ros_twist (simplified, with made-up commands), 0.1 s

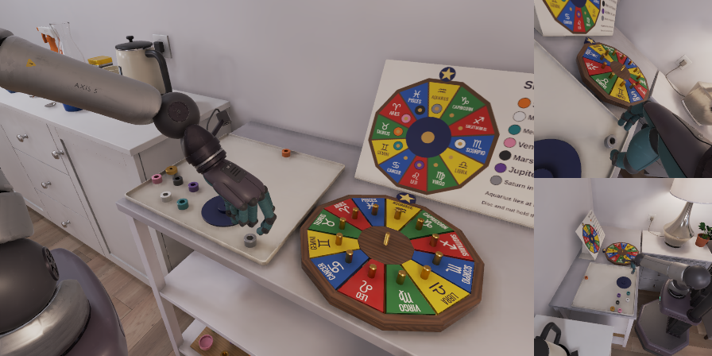R 415 -55 60, -1 -1 -100, 39 -92 0, 42, tips 15 18 124, 24 76 125, 6 75 125, -10 40 66, -22 39 59. Base. Camera 133 -420 462, 56 62 -55, 73 -69 -3

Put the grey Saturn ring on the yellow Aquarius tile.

twist: {linear: {x: -0.009, y: -0.006, z: -0.082}, angular: {x: 0.05, y: 0.00, z: 0.00}}
gripper: {position: 0.033}
thumb: {thumb_x: 0.000, thumb_y: 0.025, thumb_z: 0.000}
index: {index_x: 0.000, index_y: -0.024, index_z: 0.000}
middle: {middle_x: 0.000, middle_y: -0.025, middle_z: 0.000}
ring: {ring_x: 0.000, ring_y: 0.000, ring_z: 0.000}
little: {little_x: 0.000, little_y: 0.000, little_z: 0.000}
cmd_vel: {linear: {x: 0.000, y: 0.000}, angular: {z: 0.00}}
